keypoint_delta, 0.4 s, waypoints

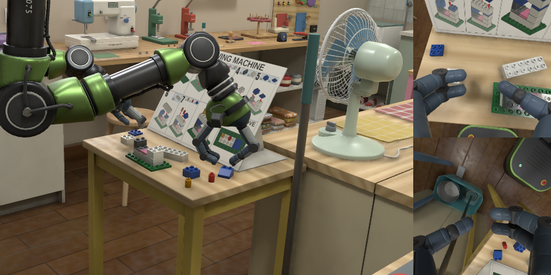R 60 416 1083, -1 100 0, -97 -1 24, 22, tips 0 -20 130, 12 19 130, -12 19 130. L -165 465 1477, 46 76 47, 67 6 -74, 41, tips 0 30 129, 12 -29 131, -12 -29 131. Base. Camera 1323, 2 32 95, 100 -6 0

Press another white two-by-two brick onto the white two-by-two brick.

Rt500500500i500500500m500500500 L471535566506501491499505497t500500500i500500500m500500500 B500500500
